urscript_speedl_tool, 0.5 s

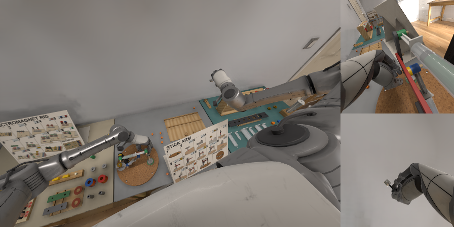R 290 423 600, 34 54 77, -52 -58 63, 7, tips 16 36 134, 26 61 135, 7 59 135, -12 46 60. L -157 736 254, 8 95 -30, -96 0 -28, 11, tips 16 -37 134, 24 -64 136, 7 -64 135, -11 -65 131. Base. Head -24 52. Camera 827, 0 79 61, 100 0 0

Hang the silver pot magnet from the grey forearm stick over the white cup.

speedl(in_tool([0.089, -0.001, -0.199, -0.53, -0.22, -0.40]), a=5) # right
rq_move(255) # right
set_thumb([0.000, 0.000, 0.000]) # right
set_index([0.000, 0.000, 0.000]) # right
set_middle([0.000, 0.000, 0.000]) # right
set_ring([0.000, 0.000, 0.000]) # right
speedl(in_tool([0.000, 0.000, 0.000, 0.00, 0.00, 0.00]), a=5) # left
rq_move(229) # left
set_thumb([0.000, 0.000, 0.000]) # left
set_index([0.000, 0.000, 0.000]) # left
set_middle([0.000, 0.000, 0.000]) # left
set_ring([0.000, 0.000, 0.000]) # left
set_base([0.000, 0.000, 0.000])
set_head([0.00, 0.00])
